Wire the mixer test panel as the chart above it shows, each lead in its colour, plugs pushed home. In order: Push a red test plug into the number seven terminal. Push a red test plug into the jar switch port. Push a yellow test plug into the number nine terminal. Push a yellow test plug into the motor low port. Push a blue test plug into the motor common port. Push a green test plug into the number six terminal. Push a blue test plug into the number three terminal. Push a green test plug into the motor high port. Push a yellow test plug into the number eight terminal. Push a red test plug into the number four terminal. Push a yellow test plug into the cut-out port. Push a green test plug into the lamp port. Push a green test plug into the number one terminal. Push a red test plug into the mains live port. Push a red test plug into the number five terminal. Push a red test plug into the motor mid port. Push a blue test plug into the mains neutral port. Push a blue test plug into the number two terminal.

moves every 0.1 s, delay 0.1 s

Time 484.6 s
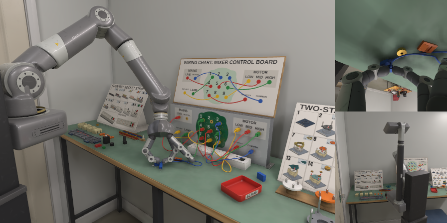C513 R493601456501592461600497498005t500484657i530625656m500512661r470625657e430460489

Rt500505497i500496504m500487491r500494505
Rt500510494i500492507m500480485r500493506
Rt500512494i500491508m500479485r500492506
Rt500513494i500492507m500477485r500492506
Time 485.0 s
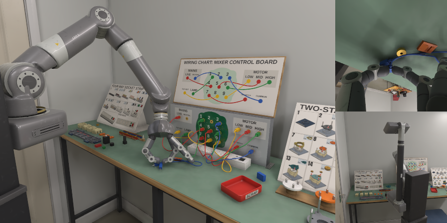C513 R493601456502592461600497498004t500484656i530620661m500512661r470619662e430460489

Ri500491507r500492506
Ri500493505r500492505
Ri500493505m500476484r500492505
R500501500t500513493r500492505
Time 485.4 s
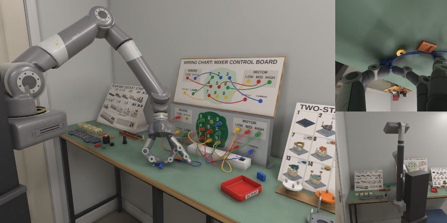C513 R493601456502592461600497498004t500485656i530614666m500512662r470609669e430460489

R500497499m500475483r500492505
R500492498r500492505
R505486494t500511494i500496503m500476483r500493503
R510483490t500506499i500497502m500481487r500495502
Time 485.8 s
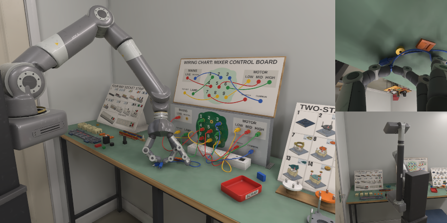C513 R493598455502592461600497498000t500490653i530609670m500510662r470600674e429458487

R512484488t500503502m500489493r500496502
R510486489t500504500m500487491r500496501
R506492493t500506499i500501499m500484489r500498501
Rt500507498m500481487
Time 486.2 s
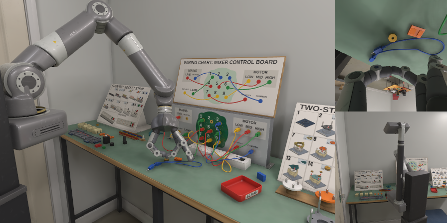C513 R498592450502592461600497498000t500490654i530605672m500508661r470594677e431455484

R500500500t500508497i500503498m500479485
Rt500510495m500477483
Rt500510495i500505497r500508496
Ri500505497r500513493
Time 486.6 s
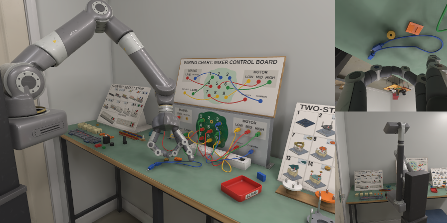C513 R498591450502592461600497498000t500491655i530605672m500507661r470596676e431455484

Ri500505497r500513493
Ri500505496r500513492
Ri500505496r500513491
Ri500507495r500512491
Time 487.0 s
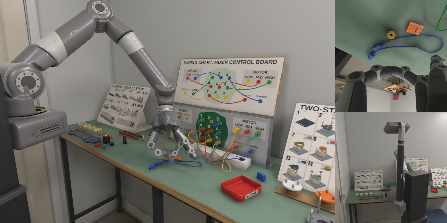C513 R498592450502592461600497498000t500491655i530609669m500507661r470610668e431455484

Ri500511492r500512491
Ri500510492r500508493
Ri500505496r500506495
Ri500505496r500503497
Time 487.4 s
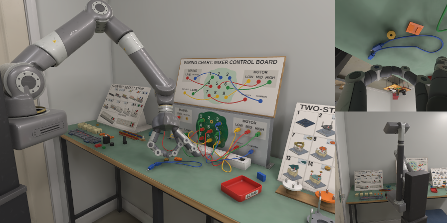C513 R498592450502592461600497498000t500491655i530620661m500507661r470624658e431455484

Ri500505496
hold
Ri500504496r500503497
R499500501500501500500t500495503i500501499m500497496r500500499
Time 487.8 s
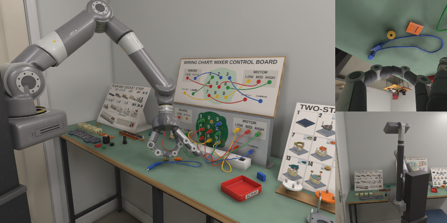C513 R498592450502592461600497498000t500491655i530624658m500507661r470625657e431455484

R494500502501507500500t500488504m500511499
R489501503501513499500r500501499
R487502503501516499500r500503498
R486502503501517499500t500496500r500503497
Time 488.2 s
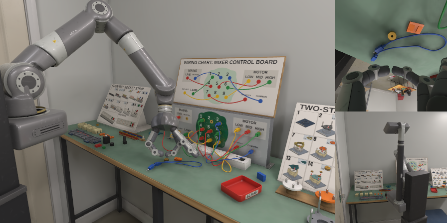C513 R494592451496593462598496481013t500481658i530625657m500517660r470623659e430455485

R487501503501517499500r500502498
R487501503501516499500
R486502503501516499500
R488502503500515499500
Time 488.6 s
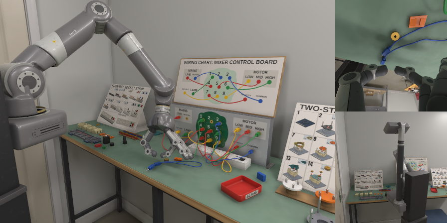C513 R489593452490593465591495459016t500479657i530625657m500518660r470625657e429456486

R493501501500509500500
R498500500
hold
hold
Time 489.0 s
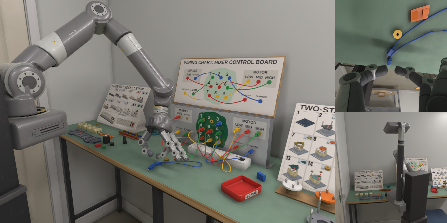C513 R486593453486593466586494449016t500479657i530625657m500518660r470625657e429456486

R499506499499500501500
R498512499499501501500
R498515499499501501500
R498514498
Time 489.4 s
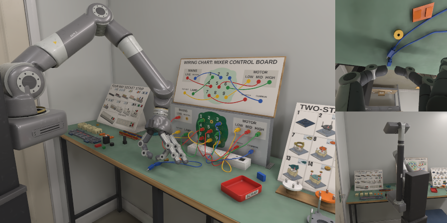C513 R485597453484592465585495448016t500479657i530625657m500518660r470625657e431460488

R499512499
R499509500500500500500
R500505500
hold
